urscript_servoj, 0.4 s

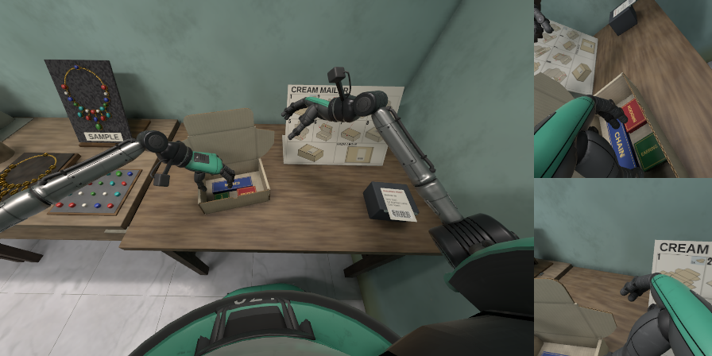R joints 30 38 -18 104 62 -60 42, 557 -133 237, 3 72 -70, 100 -2 1, 86, tips 15 -4 124, 24 97 125, 6 97 125, -10 40 66, -21 39 60. L joints 56 50 -67 99 92 -58 -46, 452 110 98, 0 -1 -100, -13 99 -1, 64, tips 15 -7 124, 24 -86 125, 6 -86 125, -10 -41 63, -22 -40 58. Torso joints 303. Base. Head -7 49. Camera 106 -9 571, 60 -8 -79, -12 -99 1
servoj([0.5268, 0.6574, -0.3202, 1.8139, 1.0895, -1.0408, 0.7257]) # right
rq_move(27) # right
set_thumb([0.015, -0.004, 0.124]) # right
set_index([0.024, 0.097, 0.125]) # right
set_middle([0.006, 0.097, 0.125]) # right
set_ring([-0.010, 0.040, 0.066]) # right
set_little([-0.021, 0.039, 0.060]) # right
servoj([0.9742, 0.8704, -1.1652, 1.7237, 1.5983, -1.0160, -0.8026]) # left
rq_move(86) # left
set_thumb([0.015, -0.007, 0.124]) # left
set_index([0.024, -0.086, 0.125]) # left
set_middle([0.006, -0.086, 0.125]) # left
set_ring([-0.010, -0.041, 0.063]) # left
set_little([-0.022, -0.040, 0.058]) # left
set_torso([0.303])
set_base([0.000, 0.000, 0.0000])
set_head([-0.1168, 0.8502])

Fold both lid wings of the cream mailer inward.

rq_move(25) # right
servoj([0.9842, 0.8758, -1.1566, 1.7331, 1.6068, -1.0337, -0.7932]) # left
rq_move(85) # left
set_ring([-0.010, -0.041, 0.066]) # left
set_little([-0.021, -0.039, 0.059]) # left
set_head([-0.1183, 0.8490])
